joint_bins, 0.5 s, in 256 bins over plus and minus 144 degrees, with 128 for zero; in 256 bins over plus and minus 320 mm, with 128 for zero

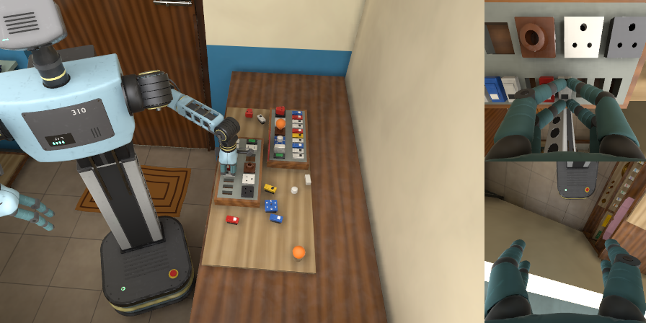R joints 126 44 -101 115 -60 92 159, 378 -133 427, 0 0 -100, 0 100 0, 112, tips 19 -66 131, 19 66 131, -19 66 131, -19 -66 131. L joints -56 -1 49 132 -142 88 -58, 90 441 76, 0 1 -100, 92 -39 0, 0, tips 19 9 130, 19 -6 128, -19 -6 128, -19 9 130. Torso joints 807. Base. Camera 926 226 1132, -62 20 -76, 30 95 0

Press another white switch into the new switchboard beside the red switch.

128 129 128 128 128 128 128 255 128 128 128 128 128 128 128 128 128 128 128 128 128 129 130 132 129 133 130 101 128 133 128 128 118 128 128 118 128 128 134 128 128 128 128 128
